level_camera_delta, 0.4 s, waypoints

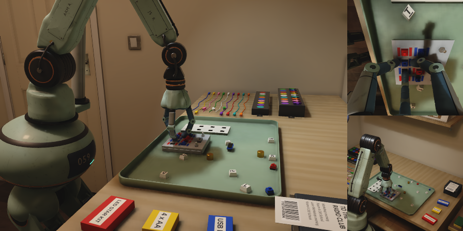R 0 313 891, -1 100 0, 67 0 -74, 27, tips 0 -22 146, 19 11 146, -18 11 146. Base. Camera 352, -1 27 96, 100 4 0

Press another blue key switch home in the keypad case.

R501488504501500499486t500507497i491495496m508495496 B500500500
